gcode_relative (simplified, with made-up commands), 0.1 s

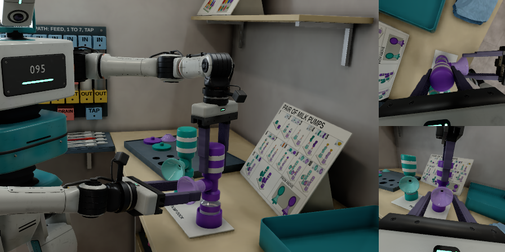R 548 86 125, 34 92 -18, 94 -34 0, 69. L 580 172 172, 1 -1 -100, -26 -96 1, 59. Base. Camera 999 -732 529, -46 85 -25, 87 49 3

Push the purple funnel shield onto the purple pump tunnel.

T1 G91 G1 X-1.4 Y-3.2 Z0.3 A0.0 B0.0 C0.0 S60.0
T2 G91 G1 X1.1 Y3.1 Z0.0 A0.7 B-0.3 C0.1 S46.3
